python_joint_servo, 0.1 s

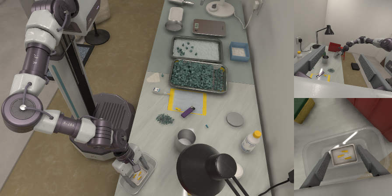R joints 14 78 -45 97 -35 -29 -65, 434 -549 19, 42 -21 -88, -45 -90 0, 79. L joints 74 44 -58 94 -39 48 -108, 526 32 458, -14 -99 -7, -99 13 5, 104. Torso joints 737. Camera 522 -817 898, -12 60 -79, 98 18 -1
right.servo_j([0.243, 1.361, -0.784, 1.686, -0.604, -0.512, -1.130])
right.gripper.move(0.079)
left.servo_j([1.288, 0.774, -1.018, 1.633, -0.679, 0.831, -1.878])
left.gripper.move(0.104)
torso.move(0.737)

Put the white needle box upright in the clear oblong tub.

right.servo_j([0.243, 1.367, -0.782, 1.694, -0.608, -0.513, -1.124])
right.gripper.move(0.084)
left.servo_j([1.288, 0.774, -1.017, 1.634, -0.679, 0.831, -1.877])
